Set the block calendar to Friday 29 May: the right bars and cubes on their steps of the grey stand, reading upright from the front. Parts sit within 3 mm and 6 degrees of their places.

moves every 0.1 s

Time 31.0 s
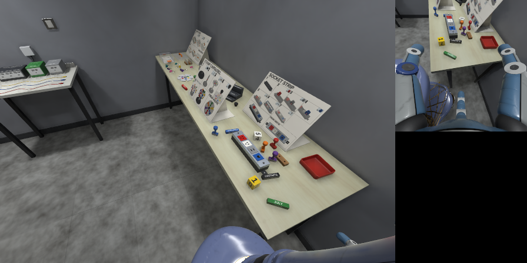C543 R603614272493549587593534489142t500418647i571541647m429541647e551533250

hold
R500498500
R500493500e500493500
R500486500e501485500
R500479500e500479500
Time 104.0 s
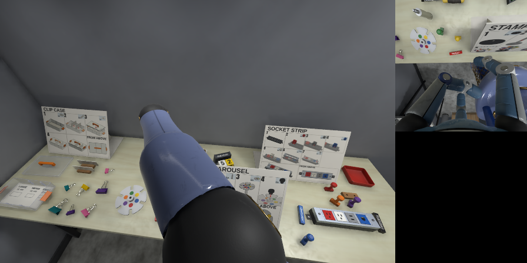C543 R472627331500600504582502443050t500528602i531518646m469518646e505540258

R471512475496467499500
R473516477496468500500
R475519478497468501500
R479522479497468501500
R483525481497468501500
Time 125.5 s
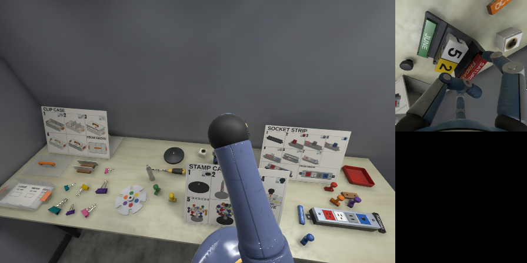C543 R540682390500597526474475593075t500528603i547525647m452525648e519565318

R500502500499500505500
R501502501499500506500
R501501501499499505500
R500501501500499503500
R500501502502500502500
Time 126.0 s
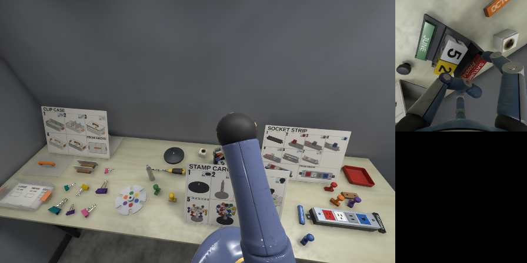C543 R540683390493597525476474594075t500528603i547525647m451525647e524566320

R500502502505500502500
R500502501508500502500
R501503500509500502500
R501503499508500502500
R501501499
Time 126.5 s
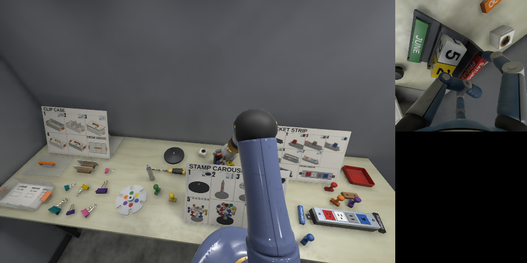C543 R540685391490592537478462590074t500528603i547525647m452525647e534562319

R501500499
hold
hold
Ri508504500m493504500
Ri509505499m491505499
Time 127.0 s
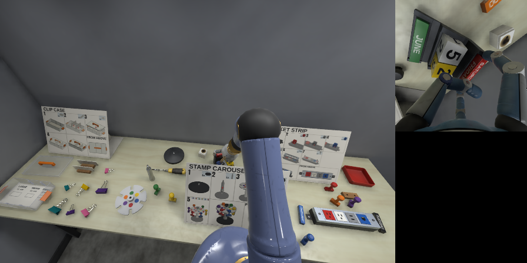C543 R541685391490592537477461589078t500528603i550527648m450526648e535562319

Ri509505499m491505499
Ri508505499m493505499
Ri503503500m498503500
R500500500i500502500m500502500
Rt500499499
Rm501501500
Ri499500500
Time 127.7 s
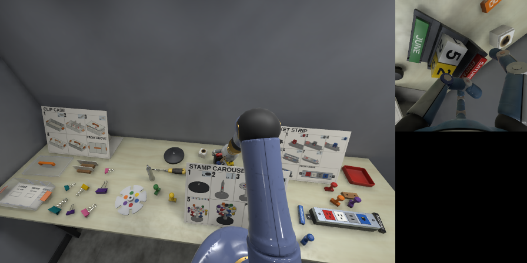C543 R540685391490592537477461589090t500527602i557532647m443533647e535562319

Rt500499499
Rt500500498
Rt500500498
R500498500t500491515i477487500m523487500
R500491500t500459540i482490500m518489500
R500481499t500428543i491495499m509495499
R500469497t500431528i504503499m497503499
